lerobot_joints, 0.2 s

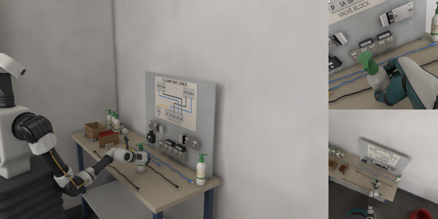R joints 16 5 90 2 -42 71, 626 -250 89, 63 53 -57, 64 -77 0, 44, tips 15 17 124, 21 76 125, 4 76 125, -13 72 122, -27 73 109. Torso joints 401. Base. Camera -566 -1224 809, 80 54 -26, 56 -83 0
{"j1.pos": 16.1, "j2.pos": 5.1, "j3.pos": 89.9, "j4.pos": 1.6, "j5.pos": -42.4, "j6.pos": 71.2, "grip.pos": 46, "thumb_x.pos": 15.2, "thumb_y.pos": 17.1, "thumb_z.pos": 124.0, "index_x.pos": 20.8, "index_y.pos": 75.7, "index_z.pos": 125.2, "middle_x.pos": 3.7, "middle_y.pos": 76.0, "middle_z.pos": 125.3, "ring_x.pos": -12.8, "ring_y.pos": 72.1, "ring_z.pos": 122.1, "little_x.pos": -27.5, "little_y.pos": 73.4, "little_z.pos": 109.1, "t1.pos": 401.4, "forward.pos": 0.0, "left.pos": 0.0, "turn_left.pos": 0.0}

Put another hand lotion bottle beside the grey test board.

{"j1.pos": 16.1, "j2.pos": 5.2, "j3.pos": 89.8, "j4.pos": 1.7, "j5.pos": -42.4, "j6.pos": 71.2, "grip.pos": 30, "thumb_x.pos": 17.9, "thumb_y.pos": 47.4, "thumb_z.pos": 116.4, "index_x.pos": 20.8, "index_y.pos": 56.7, "index_z.pos": 121.2, "middle_x.pos": 4.7, "middle_y.pos": 65.0, "middle_z.pos": 122.3, "ring_x.pos": -11.8, "ring_y.pos": 66.1, "ring_z.pos": 121.1, "little_x.pos": -27.5, "little_y.pos": 71.4, "little_z.pos": 109.1, "t1.pos": 401.4, "forward.pos": 0.1, "left.pos": -0.1, "turn_left.pos": 0.0}
